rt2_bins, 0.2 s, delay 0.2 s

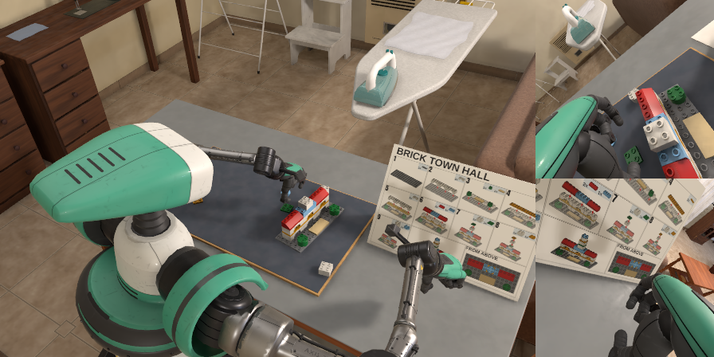R 564 -354 101, 1 1 -100, 98 -22 0, 19, tips 17 23 106, 17 70 108, 6 43 74, -10 40 66, -21 39 60. L 553 146 98, 1 -1 -100, -97 -25 -1, 36, tips 16 -12 114, 15 -82 116, 6 -44 75, -10 -41 66, -22 -39 60. Base. Camera -217 -744 1148, 46 61 -64, 75 -65 -8

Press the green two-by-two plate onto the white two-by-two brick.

0 128 128 128 128 128 128 205 128 128 128 128 128 128 128 128 128 128 128 128 128 128 128 128 139 114 127 128 135 184 128 128 128 128 131 126 128 128 128 128 128 128 128 128 128 128 128 128
